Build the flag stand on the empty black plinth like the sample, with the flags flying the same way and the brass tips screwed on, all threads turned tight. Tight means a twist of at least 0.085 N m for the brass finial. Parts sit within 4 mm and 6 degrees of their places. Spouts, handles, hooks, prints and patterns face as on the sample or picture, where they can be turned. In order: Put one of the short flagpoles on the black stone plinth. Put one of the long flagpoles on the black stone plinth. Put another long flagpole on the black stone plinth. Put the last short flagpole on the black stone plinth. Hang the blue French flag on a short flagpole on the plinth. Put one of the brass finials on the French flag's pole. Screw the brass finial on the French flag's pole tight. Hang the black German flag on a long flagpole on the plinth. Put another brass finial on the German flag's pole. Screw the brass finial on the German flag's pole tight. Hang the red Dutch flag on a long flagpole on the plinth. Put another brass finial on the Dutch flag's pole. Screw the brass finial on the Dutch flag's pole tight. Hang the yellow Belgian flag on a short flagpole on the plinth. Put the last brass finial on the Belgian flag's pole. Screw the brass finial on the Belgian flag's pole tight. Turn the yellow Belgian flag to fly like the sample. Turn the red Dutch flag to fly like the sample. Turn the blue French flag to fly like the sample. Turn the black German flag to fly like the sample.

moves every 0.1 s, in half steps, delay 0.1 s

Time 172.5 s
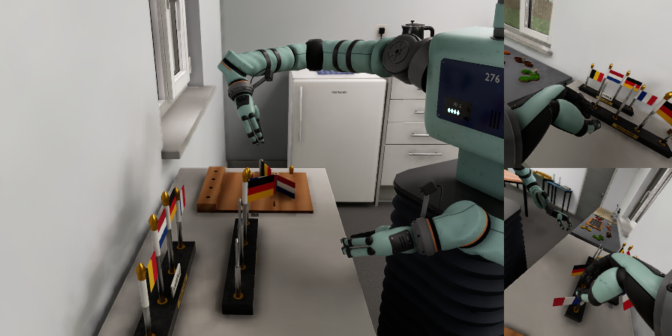C522 R504587513540591492482500402017t513526604i520554605m505556605e546545579 L545609426441543569576500565013t513473604i518448605m504448605e643595361

R530564608492532472500e563528541
R529568603492536475500t500497501e566554536
R528574599492538478500e573578528
R528582596492542481500e577596517
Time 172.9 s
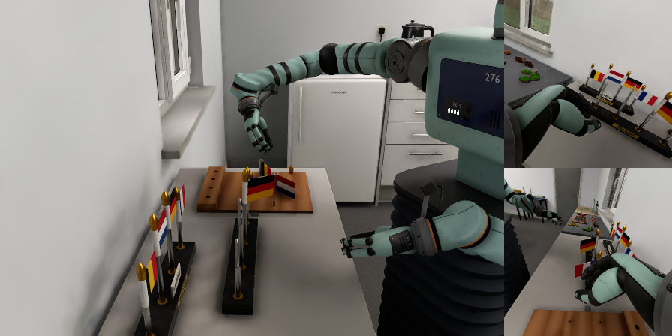C522 R510602535553581474456499410019t512524605i520555605m505556606e560549589 L545609426441543569576500565013t513473604i518448605m504448605e643595361

R527584592491544484500e578604503
R527584582493544488500e573596491
R524578566494538492500e558570488
R517558546496528495500e536542490
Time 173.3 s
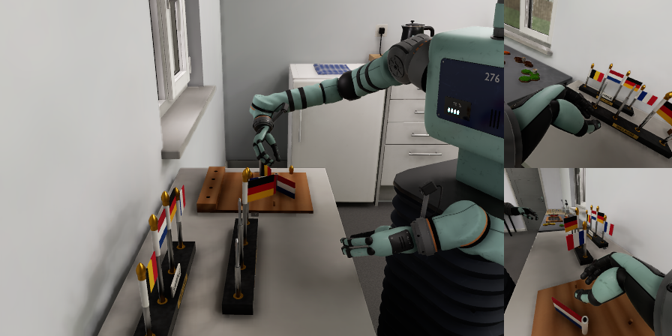C522 R515619554549572451430500429019t513524605i520555605m505556606e577570590 L545609426441543569576500565013t513473604i518448605m504448605e643595361

R512536527500518497500
R506516510502508499500
hold
R503498497500500500500
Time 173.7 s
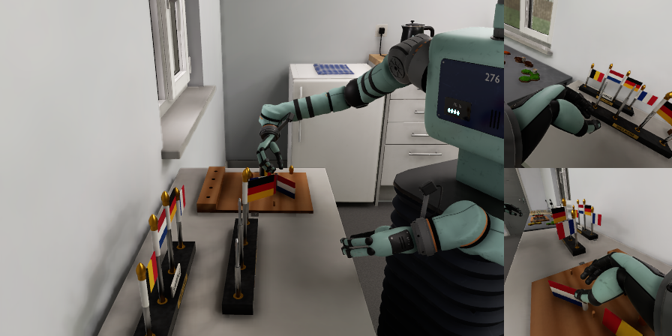C522 R516627559544571445422500437019t513524605i520555605m505556606e583576589 L545609426441543569576500565013t513473604i518448605m504448605e643595361

hold
R503502497
R505512493
R507520489
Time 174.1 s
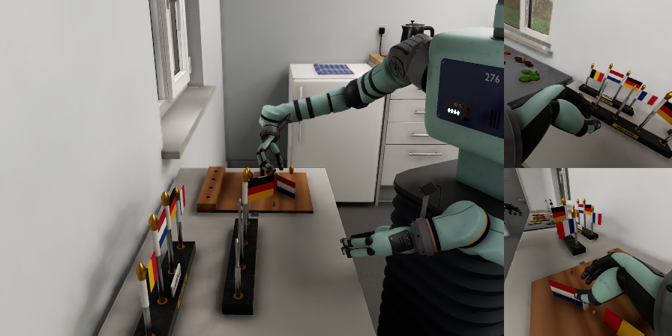C522 R516628559544571445422500437019t513524605i520555605m505556606e583577589 L545609426441543569576500565013t513473604i518448605m504448605e643595361

R510524487498500501500
R511524488t500505500i500497501m500494500
R511522488t500506500i500496501
R508516491t500506500i500495500m500494499
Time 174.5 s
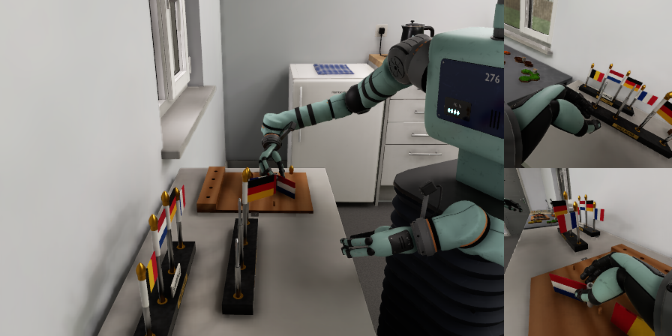C522 R518634556544570444422499437015t513526605i520554606m505553606e583580587 L545609426441543569576500565013t513473604i518448605m504448605e643595361

R506506495t500505499i500493499m500493499
Rt500505500i500493500
Rt500504500i500494500m500495500
Rt500504500i500494500m500496500
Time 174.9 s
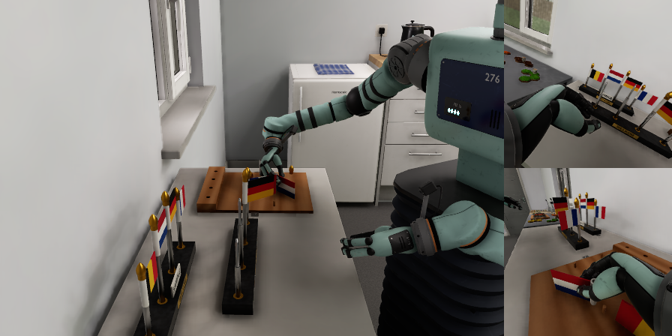C522 R519636555544570444422499437001t513532605i520547606m505545605e584582586 L545609426441543569576500565013t513473604i518448605m504448605e643595361

Rt500502499i500498499m500499499
Rt501508497i499496498m500497498
Rt501513495i498495497m499495497
Rt501514495m499494497
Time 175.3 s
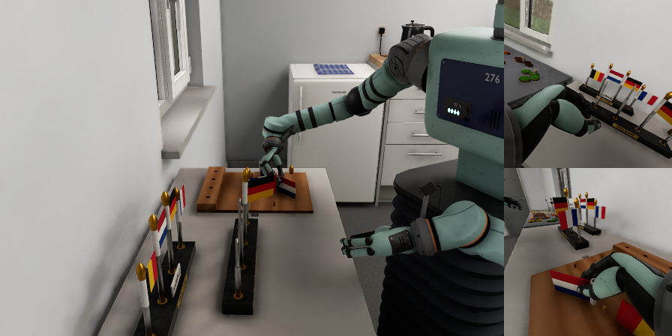C522 R519636555544570444422499437000t513533604i520544605m506544605e584582586 L545609426441543569576500565013t513473604i518448605m504448605e643595361

Ri498494498m499493497
hold
R502490499
R502472499i499493497
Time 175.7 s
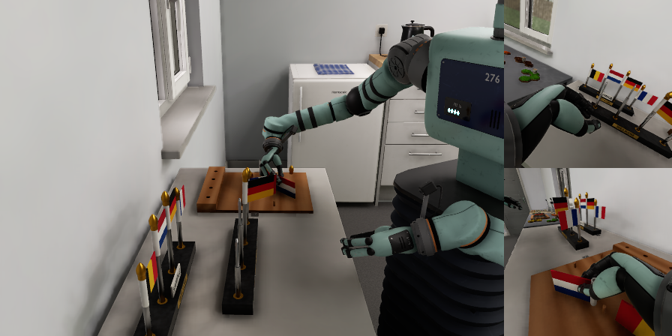C522 R519636555544570444422499437000t513534604i520544606m505544605e584582586 L545609426441543569576500565013t513473604i518448605m504448605e643595361

R500454497
R494440492
R482428484
R466420471500502500500
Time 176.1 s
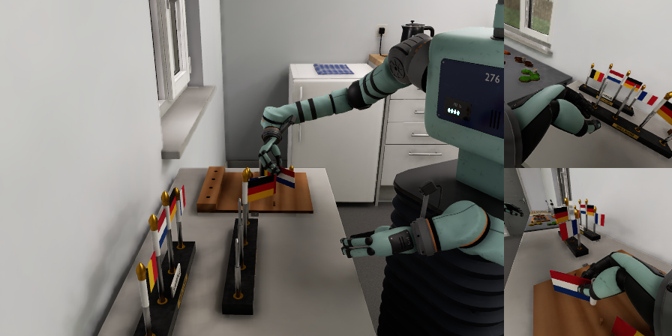C522 R517625554544571445422500438000t513534604i520544605m505544605e585577589 L545609426441543569576500565013t513473604i518448605m504448605e643595361

R454416458500504500500
R452418446500508500500
R454422439498510501500
R456426432498512501500
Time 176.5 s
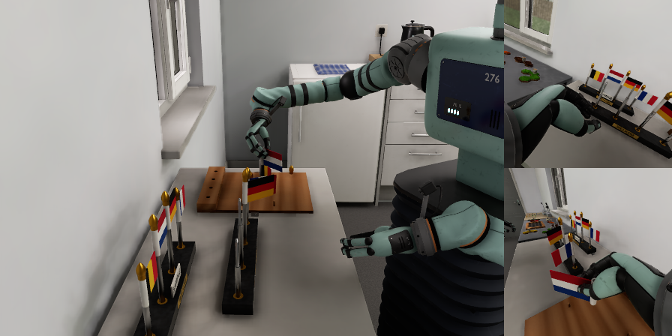C522 R507608544542571443419500441000t513534604i520544605m505544605e579570591 L545609426441543569576500565013t513473604i518448605m504448605e643595361

R460430427500514500500
R460436421498516501500
R463442416498520501500
R465446412498522501500
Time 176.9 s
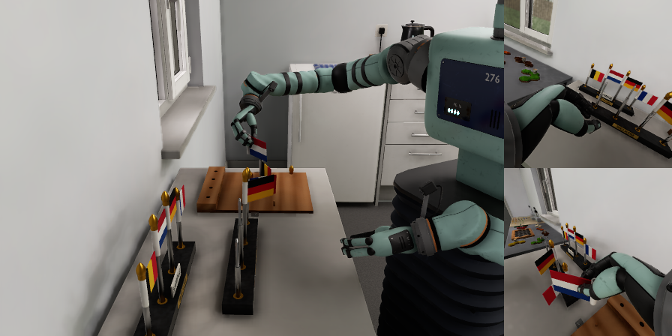C522 R497594527535571439414500450000t513534604i520544605m505544605e571564591 L545609426441543569576500565013t513473604i518448605m504448605e643595361

R468452409498526501500
R471456407498528501500
R473460403500530500500
R476464400500532500500
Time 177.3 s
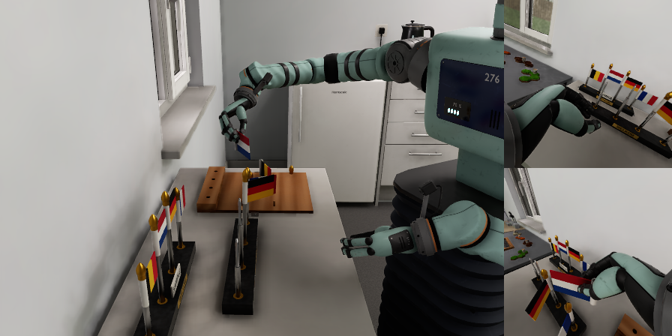C522 R489584507523571433405500467000t513534604i520544605m505544605e561556588 L545609426441543569576500565013t513473604i518448605m504448605e643595361

R480468399498532501500e441478464
R486474399498534501500e440524451
R489478400498538501500e438554435
R492482400500540503500
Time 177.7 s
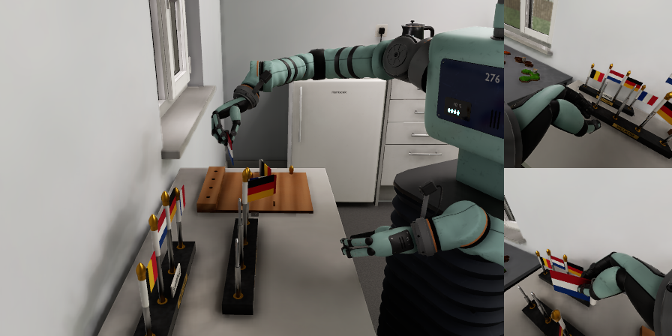C522 R484579485507571430400501492000t513534604i520544605m505544605e548552580 L545609426441543569576500565013t513473604i518448605m504448605e643595361

R496488402500540503500
R503496407500538500500
R512502412500538500500
R520510418501538502500
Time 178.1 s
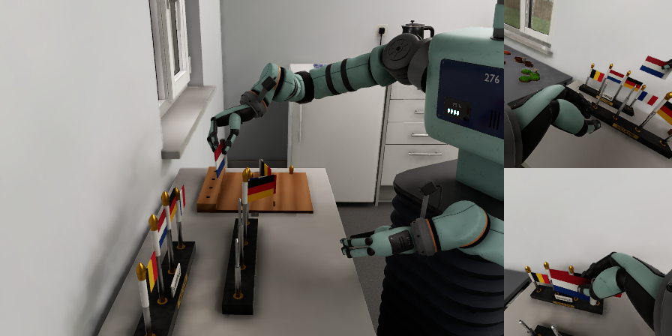C522 R483577466488571430402501517000t513534604i520544605m505544605e535565561 L545609426441543569576500565013t513473604i518448605m504448605e643595361

R526516428500536503500t502513495i498495498m499493496
R531520443498534501500e502562397
R529522460500528500500e521568410
R522522476500518500500e524552441
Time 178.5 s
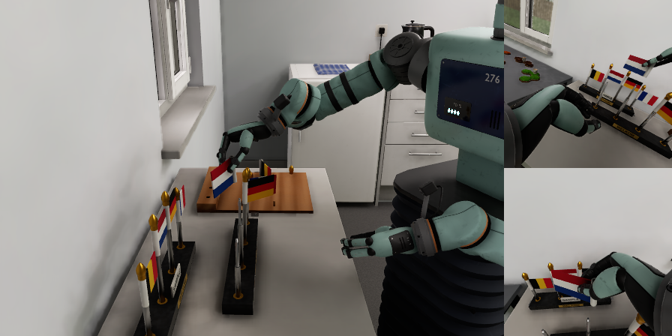C522 R487581450469570436410500543000t513534604i520544605m504544605e531577537 L545609426441543569576500565013t513473604i518448605m504448605e643595361

R514518488e517532470
R506506498500502500500e508514488
Re503502497
R503498503
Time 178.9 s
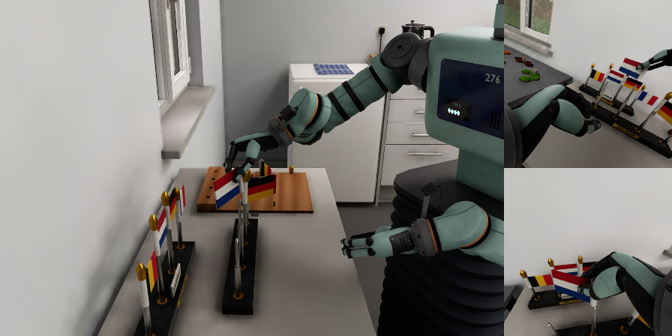C522 R490585447464570439414500551000t513534604i519545605m504544605e535585529 L545609426441542569576500565013t513473604i518448605m504448605e643595361

hold
R503500500501500502500
R501504502504500507500
R503508503505500512500e510514502
